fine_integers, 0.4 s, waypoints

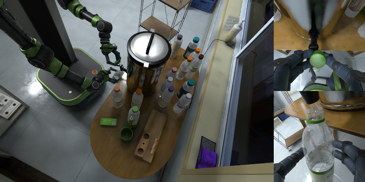R 387 178 406, 37 83 -43, 84 -49 -23, 50, tips 0 -34 145, 12 33 146, -12 33 146. L 383 170 564, 57 8 -82, 14 -99 0, 21, tips 0 18 144, 12 -20 146, -12 -19 145. Base. Camera 867 -315 1435, -24 41 -88, 77 63 9
38743,17788,40598,-19791,-9427,-10539,5021,0,-3416,14485,1152,3310,14581,-1152,3320,14630,38295,16978,56437,-29502,-2088,-9275,2065,0,1824,14378,1152,-2006,14616,-1152,-1896,14549,0,0,0

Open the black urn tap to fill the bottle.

38747,17786,40593,-19792,-9427,-10538,3511,0,-1955,14186,1151,2090,14367,-1152,1990,14365,33693,15837,55177,-29509,-2099,-9262,620,0,-604,13253,1151,388,13619,-1152,42,13763,-7,-2,1
